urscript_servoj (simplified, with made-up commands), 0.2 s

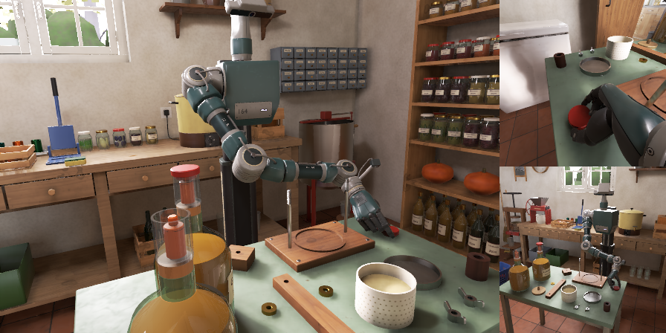R joints 39 -18 -93 65 -11 -75 140, 444 336 16, 30 54 -79, 88 -48 1, 34, tips 15 13 124, 15 80 125, 6 43 74, -10 41 66, -21 39 59. Torso joints 727. Base. Camera 1228 -298 455, -94 25 -24, 27 96 -4
servoj([0.6833, -0.3063, -1.6294, 1.1302, -0.2006, -1.3062, 2.4436])
rq_move(166)
set_thumb([0.015, 0.013, 0.124])
set_index([0.015, 0.080, 0.125])
set_middle([0.006, 0.043, 0.074])
set_ring([-0.010, 0.041, 0.066])
set_little([-0.021, 0.039, 0.059])
set_torso([0.727])
set_base([0.000, 0.000, 0.0000])

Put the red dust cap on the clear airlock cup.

servoj([0.6836, -0.3058, -1.6292, 1.1317, -0.2010, -1.3071, 2.4436])
rq_move(211)
set_thumb([0.016, 0.019, 0.124])
set_index([0.016, 0.073, 0.125])
set_ring([-0.010, 0.041, 0.065])
set_base([0.000, 0.000, 0.0002])
